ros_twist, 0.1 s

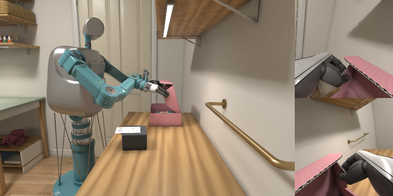R 600 -125 198, 82 25 -51, 35 -93 10, 1, tips 16 42 123, 21 59 125, 4 55 123. L 598 113 199, 83 -24 -51, -33 -94 -10, 1, tips 16 -41 122, 21 -60 125, 4 -55 124. Base. Camera 551 -1184 378, -6 98 -19, 100 6 0

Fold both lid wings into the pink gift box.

right_twist: {linear: {x: -0.013, y: -0.005, z: -0.011}, angular: {x: -0.07, y: -0.10, z: -0.02}}
right_gripper: {position: 0.000}
right_thumb: {thumb_x: 0.000, thumb_y: 0.000, thumb_z: 0.000}
right_index: {index_x: 0.000, index_y: 0.000, index_z: 0.000}
right_middle: {middle_x: 0.000, middle_y: 0.000, middle_z: 0.000}
left_twist: {linear: {x: -0.004, y: -0.009, z: -0.008}, angular: {x: -0.04, y: -0.10, z: 0.06}}
left_gripper: {position: 0.000}
left_thumb: {thumb_x: 0.000, thumb_y: 0.000, thumb_z: 0.000}
left_index: {index_x: 0.000, index_y: 0.000, index_z: 0.000}
left_middle: {middle_x: 0.000, middle_y: 0.000, middle_z: 0.000}
cmd_vel: {linear: {x: 0.000, y: 0.000}, angular: {z: 0.00}}
